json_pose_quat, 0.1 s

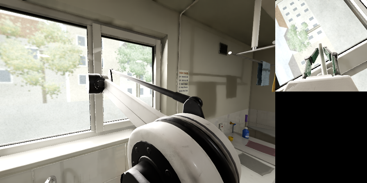R 760 603 1687, 98 14 -17, -20 30 -93, 18. Base. Head 13 4. Camera 66 216 1722, 97 22 -7, 22 -98 0
{"arm": {"position": [0.760, 0.603, 1.687], "rotation": [0.549, -0.486, 0.590, -0.337], "gripper": 0.018}, "base": [0.000, 0.000, 0.000], "head": [0.220, 0.071]}

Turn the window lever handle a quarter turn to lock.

{"arm": {"position": [0.757, 0.623, 1.656], "rotation": [0.545, -0.465, 0.656, -0.237], "gripper": 0.000}, "base": [0.000, 0.000, 0.001], "head": [0.223, 0.071]}
